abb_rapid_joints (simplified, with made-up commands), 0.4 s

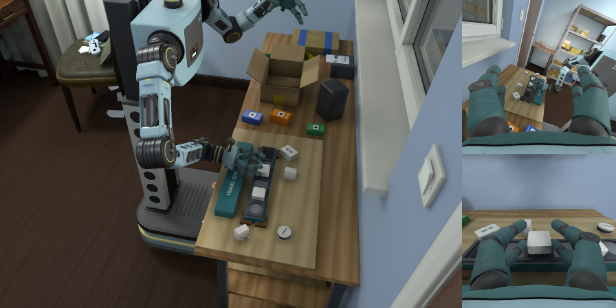R joints 18 56 -92 111 -70 -78 -147, 396 -216 94, 99 -1 -12, -1 -100 0, 36, tips 19 -26 131, 19 26 131, -19 27 132, -19 -26 131. L joints 15 38 24 108 -54 95 -118, 408 251 457, 12 -99 -7, -94 -13 33, 112, tips 19 66 131, 19 -66 131, -19 -66 131, -19 66 131. Torso joints 692. Base. Camera 500 -1156 1045, -16 71 -69, 98 22 0
T_ROB_R: MoveAbsJ [18.0,55.9,-91.9,110.9,-69.9,-78.3,-147.1], v10, fine, tool0;
T_ROB_R: g_MoveTo 36.1;
T_ROB_R: Set_thumb [18.6,-26.0,131.1];
T_ROB_R: Set_index [18.6,26.3,131.1];
T_ROB_R: Set_middle [-18.6,27.2,131.6];
T_ROB_R: Set_ring [-18.6,-26.2,130.8];
T_ROB_L: MoveAbsJ [14.7,37.8,24.0,107.6,-54.3,94.8,-118.1], v10, fine, tool0;
T_ROB_L: g_MoveTo 111.7;
T_ROB_L: Set_thumb [18.6,66.1,131.0];
T_ROB_L: Set_index [18.6,-66.1,131.0];
T_ROB_L: Set_middle [-18.6,-66.1,131.0];
T_ROB_L: Set_ring [-18.6,66.2,131.0];
Set_torso [691.8];
Set_base [0.0,0.0,0.0];

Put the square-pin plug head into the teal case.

T_ROB_R: MoveAbsJ [17.7,54.8,-92.0,108.9,-70.4,-78.2,-146.1], v20, fine, tool0;
T_ROB_R: g_MoveTo 57.2;
T_ROB_R: Set_thumb [18.6,-37.0,131.1];
T_ROB_R: Set_index [18.6,36.3,131.1];
T_ROB_R: Set_middle [-18.6,28.1,129.4];
T_ROB_R: Set_ring [-18.6,-28.8,130.2];
Set_base [0.0,-0.1,0.0];
